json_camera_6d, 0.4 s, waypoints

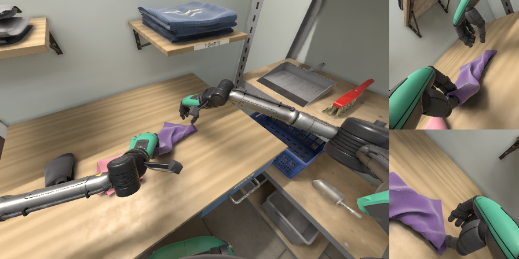R -26 -46 621, -11 60 79, -73 -59 34, 25, tips 13 27 124, 23 67 127, 3 66 125, -12 67 122, -28 69 109. L -137 77 522, -3 41 91, 4 91 -41, 0, tips 14 -47 121, 19 -61 126, 4 -55 125, -13 -51 122, -28 -53 110. Base. Head -12 42. Camera 1319, 2 -67 -74
{"right": {"position": [-0.026, -0.046, 0.621], "rotation": [-0.673, 0.538, -0.507, -0.731, -0.590, 0.343], "gripper": 0.025, "thumb": [0.013, 0.027, 0.124], "index": [0.023, 0.067, 0.127], "middle": [0.003, 0.066, 0.125], "ring": [-0.012, 0.067, 0.122], "little": [-0.028, 0.069, 0.109]}, "left": {"position": [-0.137, 0.077, 0.522], "rotation": [0.999, -0.021, 0.044, 0.037, 0.913, -0.406], "gripper": 0.000, "thumb": [0.014, -0.047, 0.121], "index": [0.019, -0.061, 0.126], "middle": [0.004, -0.055, 0.125], "ring": [-0.013, -0.051, 0.122], "little": [-0.028, -0.053, 0.110]}, "base": [0.000, 0.000, 0.000], "head": [-0.211, 0.734]}

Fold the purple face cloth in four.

{"right": {"position": [-0.092, -0.058, 0.664], "rotation": [-0.468, 0.649, -0.600, -0.875, -0.433, 0.215], "gripper": 0.035, "thumb": [0.015, 0.022, 0.124], "index": [0.021, 0.071, 0.126], "middle": [0.004, 0.072, 0.126], "ring": [-0.012, 0.072, 0.122], "little": [-0.027, 0.074, 0.109]}, "left": {"position": [-0.137, 0.077, 0.521], "rotation": [0.999, -0.021, 0.043, 0.037, 0.913, -0.406], "gripper": 0.000, "thumb": [0.019, -0.070, 0.109], "index": [0.020, -0.039, 0.118], "middle": [0.004, -0.047, 0.121], "ring": [-0.013, -0.052, 0.122], "little": [-0.028, -0.054, 0.110]}, "base": [0.000, 0.000, 0.000], "head": [-0.212, 0.734]}
